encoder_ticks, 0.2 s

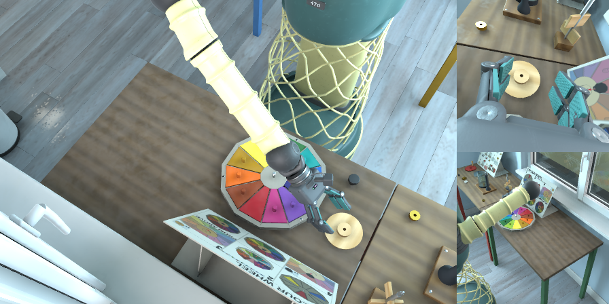R joints 106 3 53 92 -21 -5 127, 717 336 895, 10 77 -63, 99 -13 0, 74. Torso joints 639. Camera 1171 336 1977, -39 -28 -88, -53 85 -4
3257,2085,2646,3100,1807,1990,3487,74,639

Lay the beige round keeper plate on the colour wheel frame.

3297,2004,2593,3106,1876,2100,3549,78,638
